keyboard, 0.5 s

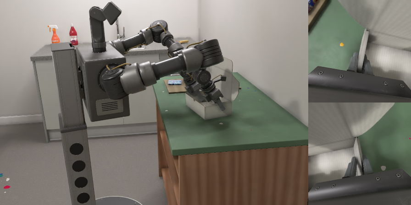R 314 601 1495, 51 85 14, 34 -5 -94, 19. L 239 624 1704, 45 87 21, 33 5 -94, 13. Base. Camera 652, -1 35 94, 100 4 0

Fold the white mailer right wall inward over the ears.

R> d1 f8 s3 x9
